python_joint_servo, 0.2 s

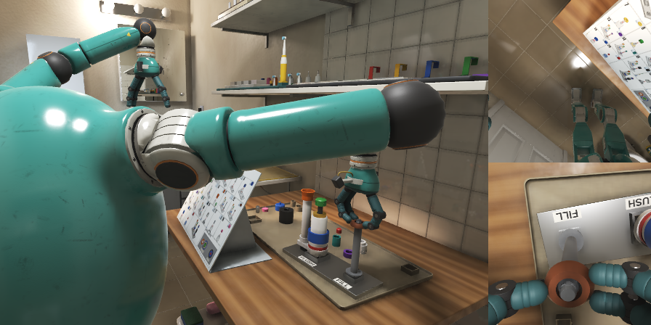R joints 47 101 -45 100 100 -81 -31, 374 -508 160, -2 -1 -100, 69 72 -3, 29, tips 0 -25 129, 12 22 130, -12 22 130. L joints 116 55 -67 71 -72 115 -43, 492 193 442, 0 0 -100, 0 -100 0, 126, tips 0 75 145, 12 -74 147, -12 -74 147. Torso joints 482. Base. Camera -388 -502 463, 91 35 -21, 36 -93 1
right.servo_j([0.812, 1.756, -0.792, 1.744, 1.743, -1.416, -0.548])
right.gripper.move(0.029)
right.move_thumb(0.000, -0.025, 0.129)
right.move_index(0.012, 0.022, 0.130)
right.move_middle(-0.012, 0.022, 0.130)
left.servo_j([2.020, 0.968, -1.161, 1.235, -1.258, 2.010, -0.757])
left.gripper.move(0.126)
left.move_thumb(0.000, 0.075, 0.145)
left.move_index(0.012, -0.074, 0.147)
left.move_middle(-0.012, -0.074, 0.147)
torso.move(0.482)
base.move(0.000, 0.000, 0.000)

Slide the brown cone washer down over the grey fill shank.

right.servo_j([0.776, 1.763, -0.806, 1.796, 1.682, -1.337, -0.501])
right.gripper.move(0.015)
right.move_thumb(0.000, -0.022, 0.128)
right.move_index(0.012, 0.019, 0.129)
right.move_middle(-0.012, 0.019, 0.129)
